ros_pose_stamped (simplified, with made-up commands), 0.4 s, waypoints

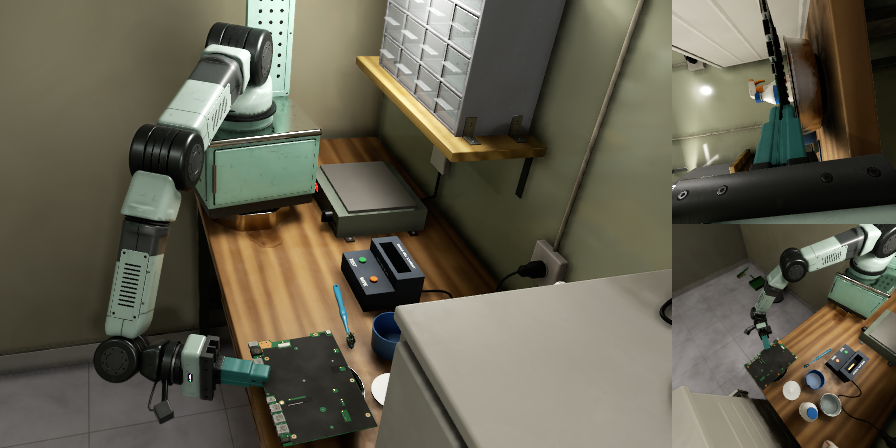R 562 -180 835, 52 85 0, 0 0 -100, 1. Camera 1233 -464 1591, -73 42 -53, 44 89 10
pose: {position: {x: 0.5622, y: -0.1801, z: 0.8348}, orientation: {x: -0.682, y: 0.192, z: -0.191, w: 0.680}}
gripper: {position: 0.0015}

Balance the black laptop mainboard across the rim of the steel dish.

pose: {position: {x: 0.5627, y: -0.1795, z: 0.8256}, orientation: {x: -0.681, y: 0.192, z: -0.191, w: 0.680}}
gripper: {position: 0.0315}
